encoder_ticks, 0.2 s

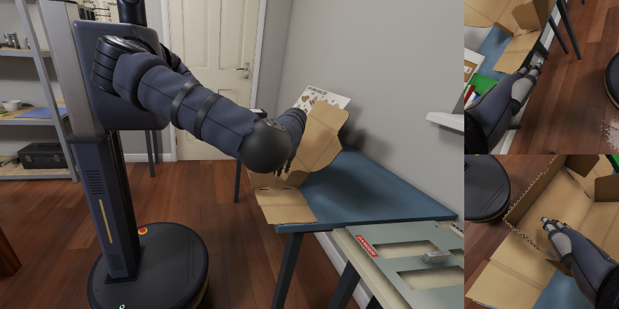R joints 69 37 -83 96 75 -78 -31, 493 -159 785, 1 -49 -87, 3 87 -49, 30, tips 56 104 74, 27 143 97, 4 154 101, -18 145 97, -40 123 85. L joints 47 86 -91 120 65 -21 -4, 351 316 718, -4 3 -100, -71 70 5, 30, tips 55 -104 74, 27 -144 97, 4 -153 102, -17 -144 98, -40 -123 85. Torso joints 633. Base. Camera 209 -732 1182, 17 88 -44, 98 -16 6
2830,2467,1099,3140,2902,1155,1699,30,56,104,74,27,143,97,4,154,101,-18,145,97,-40,123,85,2581,3021,1016,3410,2782,1811,2007,30,55,-104,74,27,-144,97,4,-153,102,-17,-144,98,-40,-123,85,633,0,0,2048

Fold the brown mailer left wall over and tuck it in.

2834,2438,1074,3116,2890,1123,1702,27,55,104,74,26,144,97,10,149,106,-18,145,97,-40,123,85,2615,3029,1040,3421,2892,1768,1904,30,55,-104,75,27,-143,97,4,-154,101,-17,-145,97,-40,-123,85,632,0,0,2048
